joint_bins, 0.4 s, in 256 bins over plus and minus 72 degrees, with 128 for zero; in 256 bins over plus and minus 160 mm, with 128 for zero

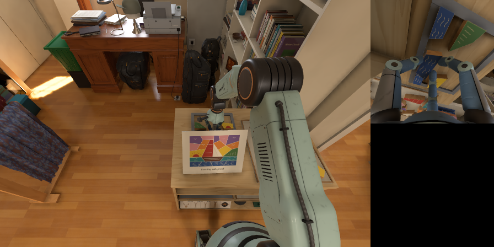R joints -5 52 86 -2 40 16, 554 47 77, -4 -2 -100, 99 -15 -3, 32, tips 0 -29 147, 17 12 146, -18 12 146. Torso joints 314. Base. Camera 43 209 798, 60 -1 -80, -1 -100 0

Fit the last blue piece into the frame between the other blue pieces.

125 131 126 128 127 119 30 128 128 128 128 128 128 128 128 128 128 128 128 128
